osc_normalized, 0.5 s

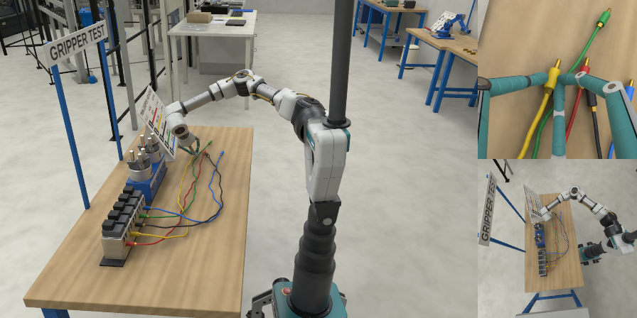R 500 -591 18, -22 -55 -80, -96 27 7, 7, tips 0 -20 198, 8 1 201, 1 2 199. Base. Camera 386 1064 917, -6 -87 -49, -100 6 1

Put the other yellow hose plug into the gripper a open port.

[0.047, 0.261, 0.315, -0.003, -0.008, 0.330, 0.78, 0.000, -0.039, 0.011, 0.042, 0.021, 0.030, -0.043, 0.023, 0.029, 0.000, 0.000, 0.000]
